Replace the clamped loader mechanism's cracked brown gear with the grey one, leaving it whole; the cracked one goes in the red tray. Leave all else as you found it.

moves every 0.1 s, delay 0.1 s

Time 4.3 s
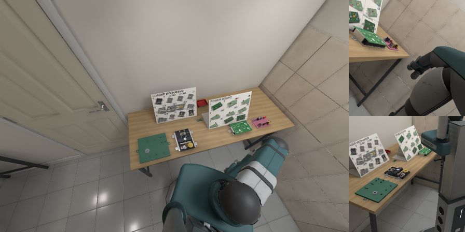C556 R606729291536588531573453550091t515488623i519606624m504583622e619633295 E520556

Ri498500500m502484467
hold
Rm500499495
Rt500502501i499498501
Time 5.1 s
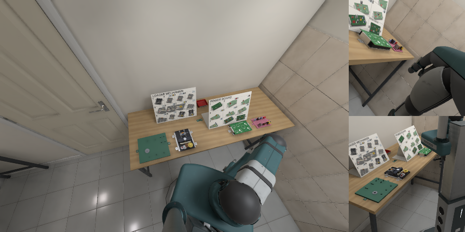C556 R602728294531590532571456555066t515491624i515601625m506543574e615631300 E520556

R470491522495484505500i500487490
R470492522495484505500i500493490
R470493522495484504500t500500497i501489486
R470495522494484504500t500504494i501490491
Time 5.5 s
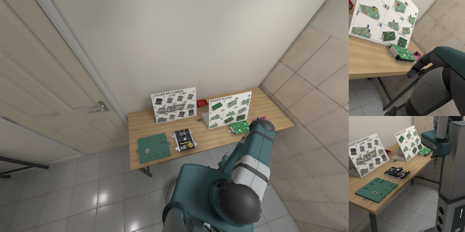C556 R589725303518594530558465573044t515504625i515583617m506543574e602621314 E520556

R469497522494484503500t500509486i501490494
R468498522494484503500t500511483i501492498
R467500523493484503500t501510487i501495500
R467501524493484502500t501510493i501496500
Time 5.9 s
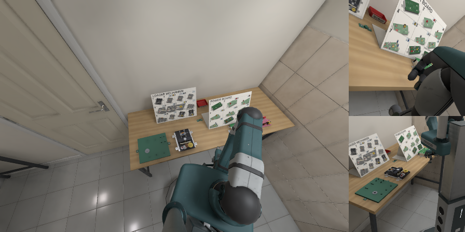C556 R576723312508597525541475588029t516513613i517571608m506543574e586611324 E520556

R466503524494484501500t501510498
R465504524493485501500t500504499i500496499
R465506525493485501500t500497500i500499500
R465507525493486500500t501502500
